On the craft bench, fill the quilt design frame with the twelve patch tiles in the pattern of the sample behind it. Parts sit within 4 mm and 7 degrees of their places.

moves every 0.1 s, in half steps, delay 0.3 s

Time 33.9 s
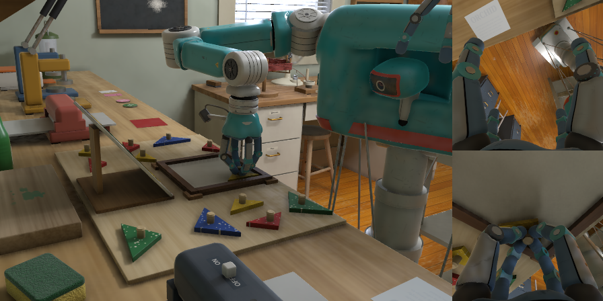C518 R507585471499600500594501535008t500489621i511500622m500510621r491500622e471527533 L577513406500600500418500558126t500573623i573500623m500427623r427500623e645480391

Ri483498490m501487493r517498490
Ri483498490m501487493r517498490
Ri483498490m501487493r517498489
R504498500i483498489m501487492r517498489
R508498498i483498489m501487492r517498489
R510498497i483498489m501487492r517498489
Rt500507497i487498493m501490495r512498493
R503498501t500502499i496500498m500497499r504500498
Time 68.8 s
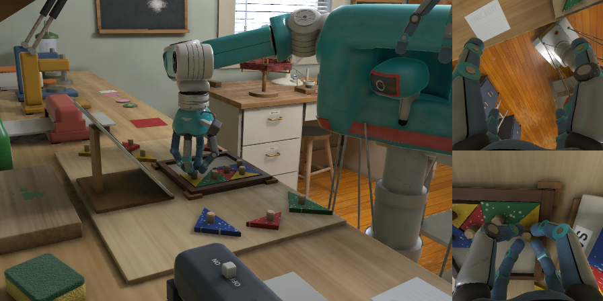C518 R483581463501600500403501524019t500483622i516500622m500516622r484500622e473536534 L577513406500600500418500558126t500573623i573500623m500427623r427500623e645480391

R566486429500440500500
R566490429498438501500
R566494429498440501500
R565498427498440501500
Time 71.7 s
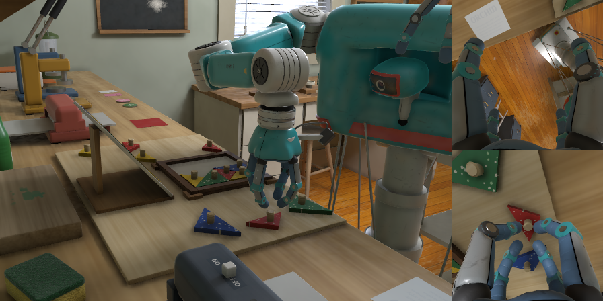C518 R518580422500600500439500421025t500481623i520500623m500519623r481500623e492533489 L577513406500600500418500558126t500573623i573500623m500427623r427500623e645480391

R503506501t500504500i496500500m500495500r504500500
Rt500504500i496500500m500495500r504500500
R501498502i496500500r504500500
R501496502t500503499i495500498m500495498r504500498
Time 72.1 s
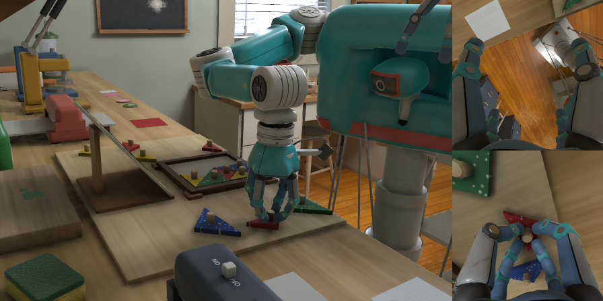C518 R517586422500600500439500421018t500485623i517500623m500516623r484500623e493536489 L577513406500600500418500558126t500573623i573500623m500427623r427500623e645480391

R501484502t500508496i489500494m500488493r511500494
R499468503t500511494i484500491m500483490r516500491
R495448509t500511494i486500492r514500492
R489436519t500508495i490500494m500488493r511500494
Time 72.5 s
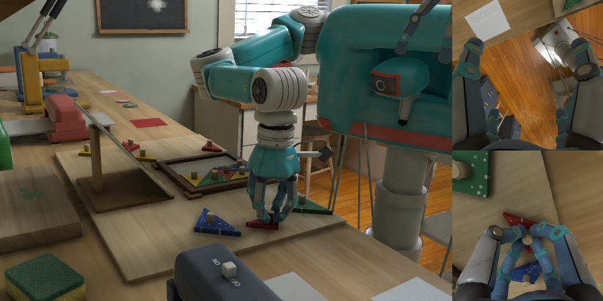C518 R518586422500600500439500421011t500488623i513500623m500512623r488500623e493536489 L577513406500600500418500558126t500573623i573500623m500427623r427500623e645480391

R471448545500502500500t500508496i490500495m500489494r510500495
R452474572502504499500
R444490587
R444494587500504500500e447496588
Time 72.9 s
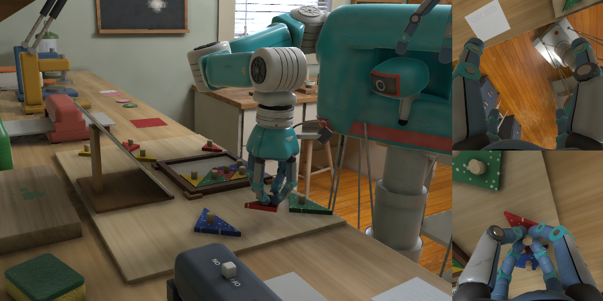C518 R516577423500600500439500421008t500489622i511500622m500510622r489500622e491532490 L577513406500600500418500558126t500573623i573500623m500427623r427500623e645480391

R443496585500504500500
R443496585
R444498587500504500500
R445502584
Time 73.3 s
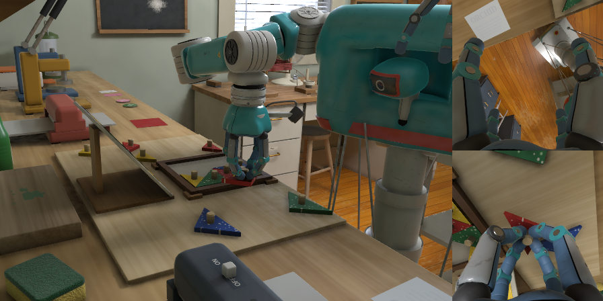C518 R505574440500600500437500423008t500489622i511500622m500511622r489500622e480531506 L577513406500600500418500558126t500573623i573500623m500427623r427500623e645480391

R446504581502504499500
R450506575
R461516558
R476526538500502500500
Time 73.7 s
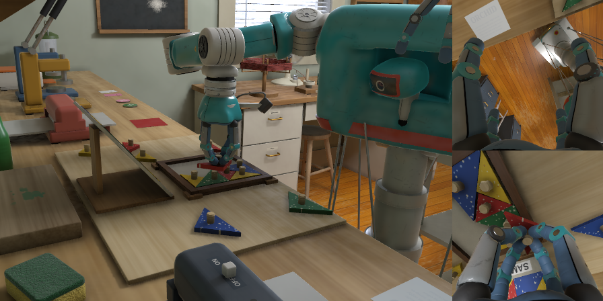C518 R493574458500600499435499424008t500489622i511500622m500511622r489500622e472530527 L577513406500600500418500558126t500573623i573500623m500427623r427500623e645480391

R489528519
R496522506
R501512502
hold
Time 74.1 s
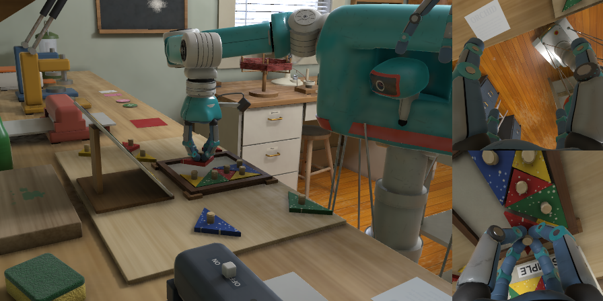C518 R485578471500600500434500425008t500489622i511500622m500511622r489500622e471529541 L577513406500600500418500558126t500573623i573500623m500427623r427500623e645480391

hold
hold
R502498499500496500500
R499502498502490499500
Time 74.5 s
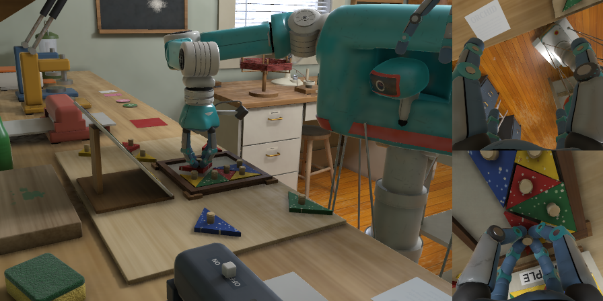C518 R484581472500600500433500426008t500489622i511500622m500511622r489500622e471530543 L577513406500600500418500558126t500573623i573500623m500427623r427500623e645480391

R499506498503490496500
R500508500
R501510502
R501510502
R501508502
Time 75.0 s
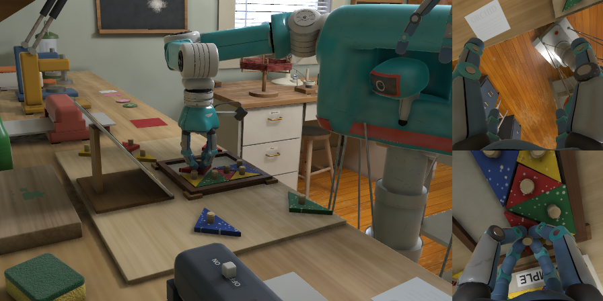C518 R484582471501600501437502422008t500489622i511500622m500511622r489500622e471530542 L577513406500600500418500558126t500573623i573500623m500427623r427500623e645480391

R503506501
R503504501t500509495i490499495r510499495
R501498502t500510494i489499494m500488493r511499494
Rt500511493i488499493m500486492r513499493
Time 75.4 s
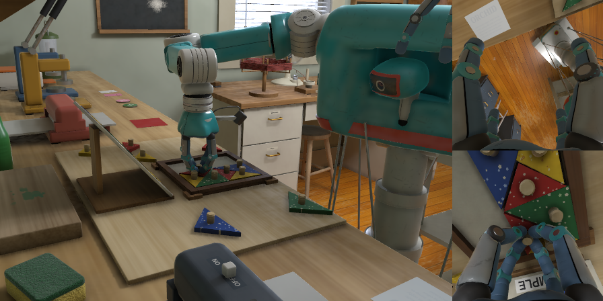C518 R484585471502600502437502422008t500489622i511500622m500511622r489500622e471532542 L577513406500600500418500558126t500573623i573500623m500427623r427500623e645480391

Ri488499493r513499493
Rt500510494i488499493r513499493
Ri488499493r513499493
hold
Rt500509495i490499495m500488494r511499495
Rt500508495i491499495m500489494r510499495
R503496501t500508496i492499496m500490495r509499496
Rt500504498i496500498m500495498r504500498
R503498501t500499500i500500499m500501500r500500499
Rt500498500i501500500m500502500r498500500
R501496502t500497500i503500500m500503500r497500500
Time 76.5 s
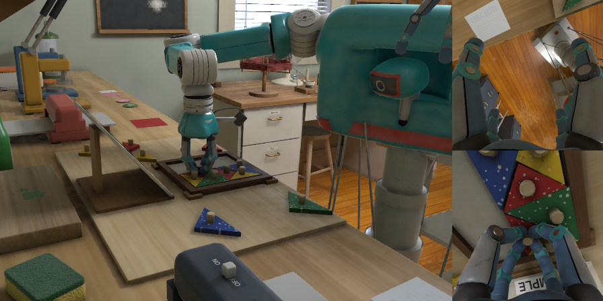C518 R484585471502600502437502422008t500489622i511500622m500511622r489500622e471532542 L577513406500600500418500558126t500573623i573500623m500427623r427500623e645480391

Ri503500500m500503500r497500500
R500494500t500498500
R500482500t500498500m500503500r498500500
R500466500t500497500i502500501m500503500r498500501
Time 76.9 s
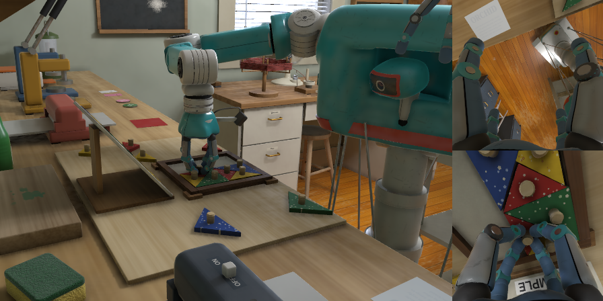C518 R484585471502600502437502422014t500486622i513500622m500513623r487500622e471532542 L577513406500600500418500558126t500573623i573500623m500427623r427500623e645480391

R504454480t500496500i504500501m500504500r496500501
R510450451t500497501i504500501
R515460420499498503500t500498501
R515476402
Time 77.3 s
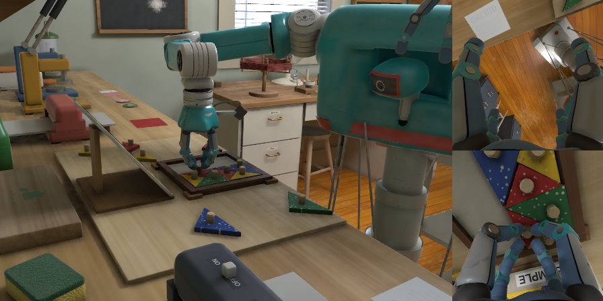C518 R484580471502600502437502422020t500484622i515500622m500516623r484500622e471530541 L577513406500600500418500558126t500573623i573500623m500427623r427500623e645480391

R519486396r499500500
R520492393
R518496394498498501500
R518500394
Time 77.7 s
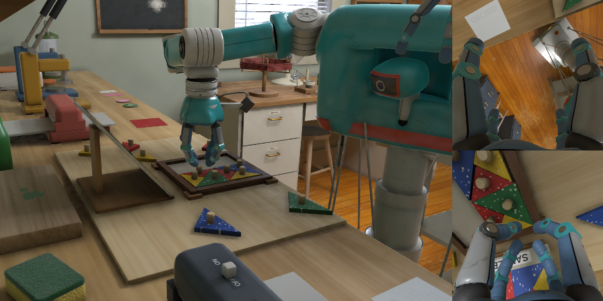C518 R487574453501600501438502421025t500481623i519500623m500519623r481500623e473530525 L577513406500600500418500558126t500573623i573500623m500427623r427500623e645480391

R516504404497498504500
R514506418
R511510444
R507514468
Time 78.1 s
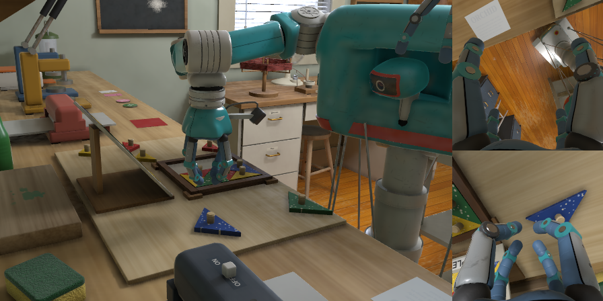C518 R490574430501600501439501421025t500481623i519500623m500519623r481500623e481529503 L577513406500600500418500558126t500573623i573500623m500427623r427500623e645480391

R503512488
hold
R501498502
hold
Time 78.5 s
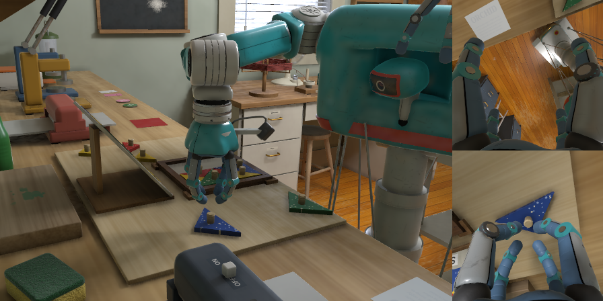C518 R492577419500600501439500421025t500481623i519500623m500519623r481500623e489529491 L577513406500600500418500558126t500573623i573500623m500427623r427500623e645480391

hold
R501506502
R501518502
R504528503
R503534501t500502499i499500500r501500500
R501530502t500506499i496500500m500496500r504500500
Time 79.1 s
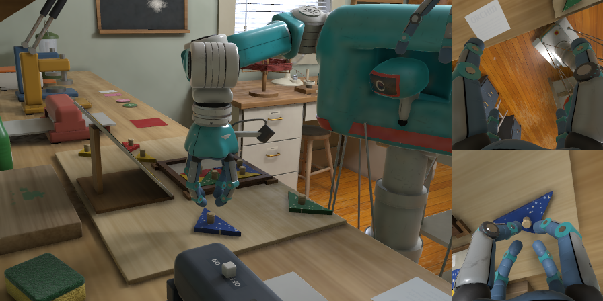C518 R492578419499600500439500421025t500481623i519500623m500519623r481500623e490529490 L577513406500600500418500558126t500573623i573500623m500427623r427500623e645480391

R501520502t500505500
R501508502t500504500i495500500r505500500
Rt500504500i495500500m500496500r505500500
Rt500503500m500496500r505500500
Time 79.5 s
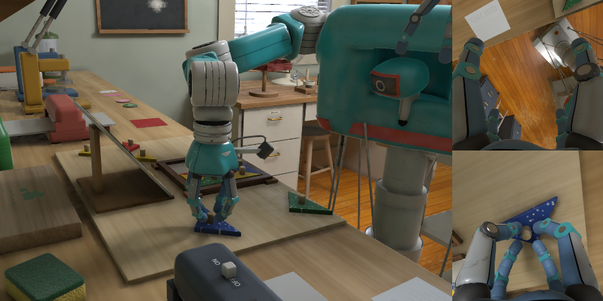C518 R492584419499600501439500421024t500482623i519500623m500519623r481500623e490533491 L577513406500600500418500558126t500573623i573500623m500427623r427500623e645480391

Rt500501500i499500500m500499500r501500500
R501488502t500504498i493500497m500494497r507500497
R501474502t500509495i486500492m500487493r514500492
R499452507499498498500t500513492i481500488m500482489r519500488
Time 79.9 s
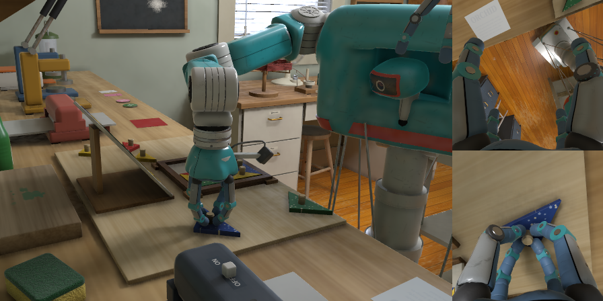C518 R492586419499600500439500421013t500488623i513500623m500514623r487500623e490534491 L577513406500600500418500558126t500573623i573500623m500427623r427500623e645480391

R497434517500494500500t500512493i483500489m500483490r518500489e482470513
R488444545500486500500t500511494e464476540
R480468578500476500500t500510494i484500490e447492574
R472488600500468500500e442502592
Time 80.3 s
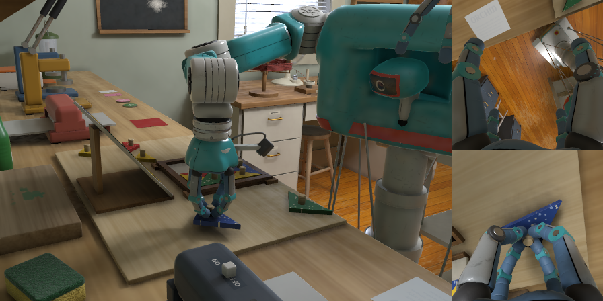C518 R492581419500600500440500420008t500490622i510500622m500512622r489500622e489531491 L577513406500600500418500558126t500573623i573500623m500427623r427500623e645480391

R470494605500466500500e448498596
R473496602502466499500e458498598
R473496602502468499500
R473498602502468499500
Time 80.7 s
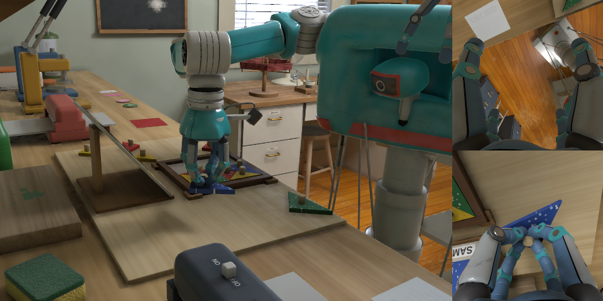C518 R488574433499600500453499412008t500491622i510500622m500512622r489500622e480528505 L577513406500600500418500558126t500573623i573500623m500427623r427500623e645480391

R472500600502468499500
R471502598500468500500
R475504596500468500500
R480514578500474500500
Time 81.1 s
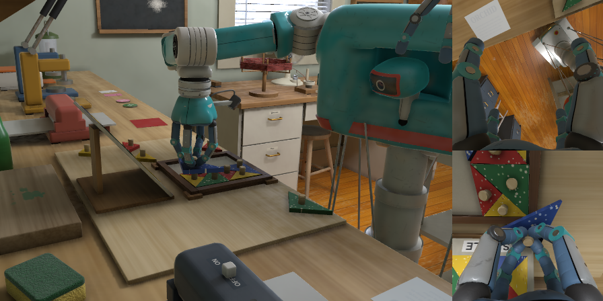C518 R482574455500600500476500403008t500491622i510500622m500512622r489500622e472527526 L577513406500600500418500558126t500573623i573500623m500427623r427500623e645480391

R486526553501482497500
R491528528
R498524510500498500500
R501514502
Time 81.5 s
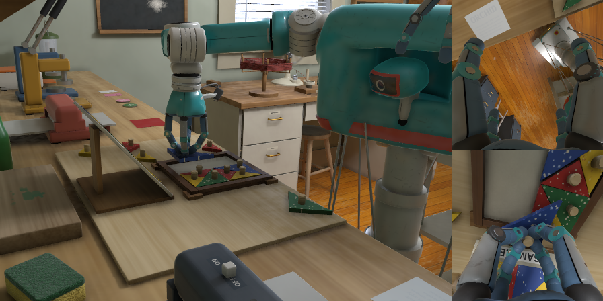C518 R477575475499600500499500400008t500491622i510500622m500512622r489500622e470524547 L577513406500600500418500558126t500573623i573500623m500427623r427500623e645480391

hold
hold
hold
R501500502503500501500
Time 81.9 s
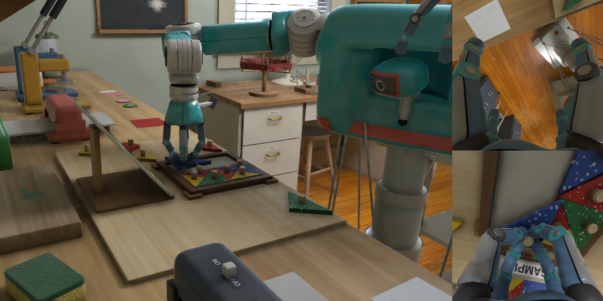C518 R476581478500600500503500400008t500491622i510500622m500512622r489500622e471525550 L577513406500600500418500558126t500573623i573500623m500427623r427500623e645480391

R501506502
R501508502
R503510501
R503510501
R501508502
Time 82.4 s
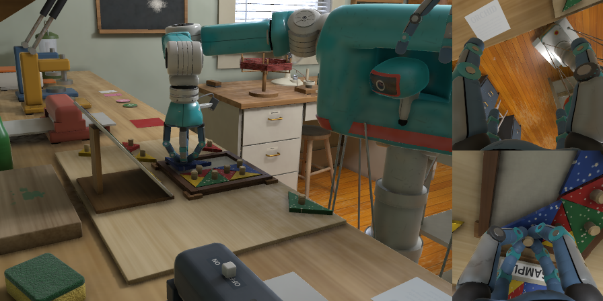C518 R476582478499600501503501400008t500491622i510500622m500512622r489500622e471526550 L577513406500600500418500558126t500573623i573500623m500427623r427500623e645480391

R501506502
R501506502
R500506500
R501496502
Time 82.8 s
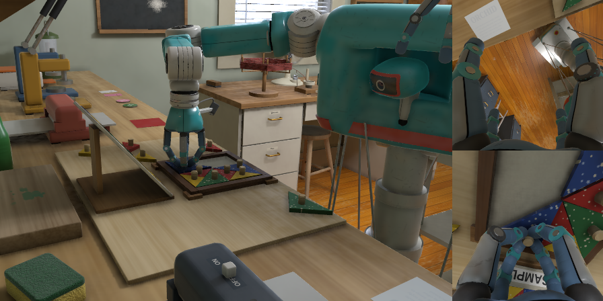C518 R476584478500600501502501400008t500491622i510500622m500512622r489500622e471527550 L577513406500600500418500558126t500573623i573500623m500427623r427500623e645480391

R501496502
Ri484501491r517501489
hold
hold
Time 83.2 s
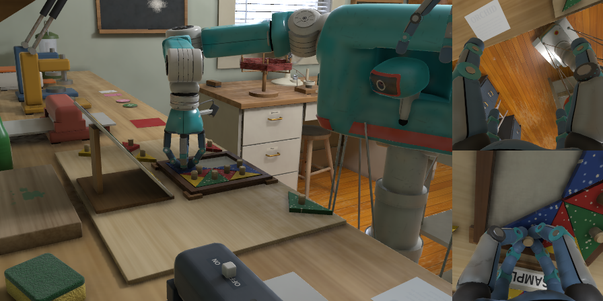C518 R476585479499600501503501400008t500491622i510500622m500512622r489500622e471527550 L577513406500600500418500558126t500573623i573500623m500427623r427500623e645480391

hold
hold
Rt500508496i488501493m500487493r513501493
R500498500t500503499i496500498m500495498r505500498
Rt500499500i501500500m500501500r499500500
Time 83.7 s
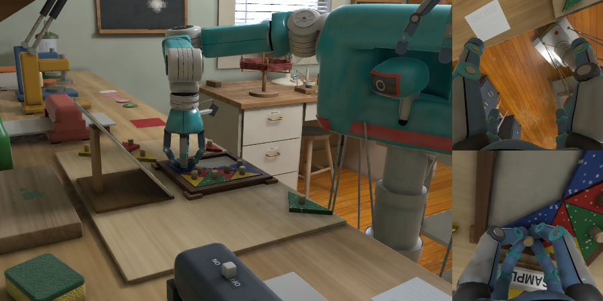C518 R476585478500600501502501400009t500490622i511500622m500512622r489500622e471527550 L577513406500600500418500558126t500573623i573500623m500427623r427500623e645480391

Rt500498500i502500500m500502500r498500500
R500496500t500497500i503500500m500503500r497500500
Rm500503500
R503492501i502500500r498500500
R503480501t500497500i503500500m500501500r498500500
R497466504t500495501i504500501m500503501r496500501
R479456512500502500500t500495501i504500501m500503501r496500501
